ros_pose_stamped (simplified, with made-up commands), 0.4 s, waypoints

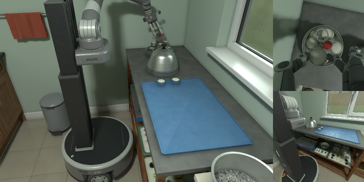R 578 494 987, 34 5 -94, 14 -99 0, 46, tips 0 -36 176, 30 102 174, 0 33 178, -30 94 176. Base. Camera 178 -1257 1508, 11 84 -54, 99 -14 -2
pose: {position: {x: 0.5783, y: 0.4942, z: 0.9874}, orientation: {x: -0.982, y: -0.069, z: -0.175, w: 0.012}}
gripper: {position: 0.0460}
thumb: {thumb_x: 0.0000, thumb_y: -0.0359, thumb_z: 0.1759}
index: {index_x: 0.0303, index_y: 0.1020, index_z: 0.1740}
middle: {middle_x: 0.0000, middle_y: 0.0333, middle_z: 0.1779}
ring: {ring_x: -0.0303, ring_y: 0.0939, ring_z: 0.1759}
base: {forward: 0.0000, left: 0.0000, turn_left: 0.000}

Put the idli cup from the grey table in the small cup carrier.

pose: {position: {x: 0.5794, y: 0.4951, z: 0.9652}, orientation: {x: -0.982, y: -0.069, z: -0.175, w: 0.012}}
gripper: {position: 0.0310}
thumb: {thumb_x: 0.0000, thumb_y: -0.0255, thumb_z: 0.1738}
index: {index_x: 0.0303, index_y: 0.1084, index_z: 0.1690}
middle: {middle_x: 0.0000, middle_y: 0.0189, middle_z: 0.1744}
ring: {ring_x: -0.0303, ring_y: 0.0940, ring_z: 0.1758}
base: {forward: 0.0001, left: 0.0000, turn_left: 0.000}
